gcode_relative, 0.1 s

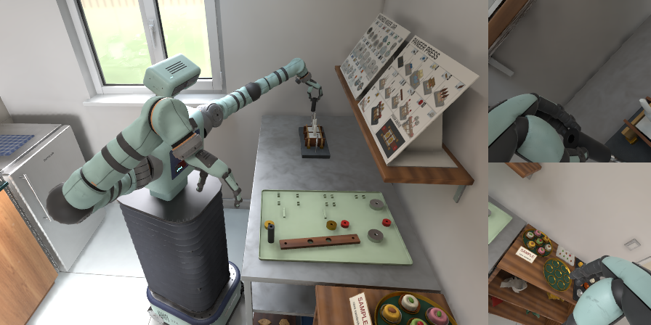R 455 -325 437, 0 0 -100, 100 0 0, 81, tips 13 -10 103, 18 89 104, 3 90 105. L 381 790 206, 0 0 -100, -93 -36 0, 16, tips 13 -25 104, 20 -54 105, 5 -54 104. Base. Camera 749 -751 874, -39 73 -57, 90 44 -4

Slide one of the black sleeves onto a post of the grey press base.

T2 G91 G1 X-0.5 Y0.0 Z-3.1 A-0.2 B-0.4 C0.0 S1.8
